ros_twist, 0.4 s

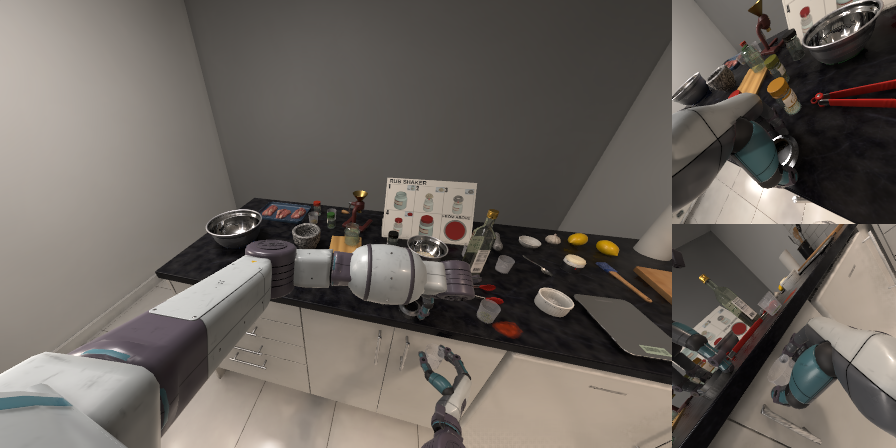R 609 -108 846, 82 53 -20, 54 -84 0, 46, tips 21 24 153, 30 91 155, 6 91 155. L 704 -20 933, -1 -1 -100, -68 -73 1, 61, tips 20 -15 153, 31 -95 155, 5 -99 155. Base. Camera 134 33 1555, 80 31 -51, 37 -93 0

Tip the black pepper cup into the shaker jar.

right_twist: {linear: {x: 0.000, y: 0.000, z: 0.000}, angular: {x: 0.00, y: 0.00, z: 0.00}}
right_gripper: {position: 0.043}
right_thumb: {thumb_x: 0.000, thumb_y: 0.000, thumb_z: 0.000}
right_index: {index_x: 0.000, index_y: 0.000, index_z: 0.000}
right_middle: {middle_x: 0.000, middle_y: 0.000, middle_z: 0.000}
left_twist: {linear: {x: 0.017, y: -0.055, z: 0.002}, angular: {x: 0.01, y: -0.01, z: -0.28}}
left_gripper: {position: 0.046}
left_thumb: {thumb_x: 0.001, thumb_y: 0.002, thumb_z: 0.000}
left_index: {index_x: 0.000, index_y: 0.000, index_z: 0.000}
left_middle: {middle_x: 0.000, middle_y: 0.000, middle_z: 0.000}
cmd_vel: {linear: {x: 0.000, y: 0.000}, angular: {z: 0.000}}
